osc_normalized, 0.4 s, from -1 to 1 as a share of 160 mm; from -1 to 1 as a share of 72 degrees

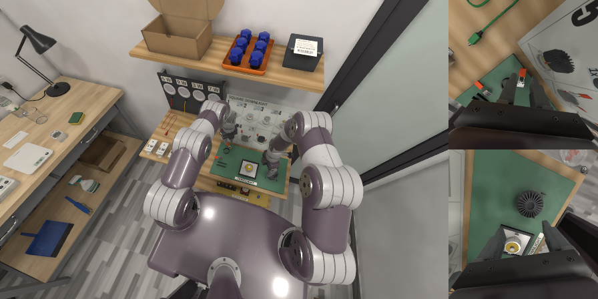R 436 -86 941, -2 -1 -100, -85 -53 3, 76. L 562 176 910, 0 0 -100, 69 -72 0, 29. Base. Camera 9 22 1763, 49 16 -86, 31 -95 0

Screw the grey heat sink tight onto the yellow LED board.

[-0.003, -0.258, 0.005, 0.008, -0.009, 0.452, -0.62, -0.001, -0.002, 0.001, 0.000, 0.000, 0.000, 0.37, 0.000, 0.000, 0.000]
